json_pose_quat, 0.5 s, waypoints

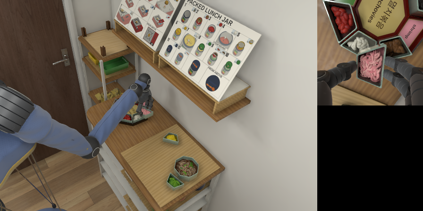R 850 -313 93, 0 -1 -100, 100 -4 0, 54, tips 0 -38 176, 15 38 178, -15 38 178. Base. Camera -258 -966 1369, 65 32 -69, 48 -88 4
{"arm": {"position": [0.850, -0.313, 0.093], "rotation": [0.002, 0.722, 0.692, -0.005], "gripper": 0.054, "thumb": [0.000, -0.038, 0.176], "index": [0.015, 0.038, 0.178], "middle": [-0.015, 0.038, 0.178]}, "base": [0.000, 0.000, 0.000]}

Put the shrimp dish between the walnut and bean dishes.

{"arm": {"position": [0.956, -0.244, 0.092], "rotation": [0.004, 0.849, 0.529, 0.000], "gripper": 0.039, "thumb": [0.000, -0.022, 0.172], "index": [0.015, 0.025, 0.175], "middle": [-0.015, 0.025, 0.175]}}
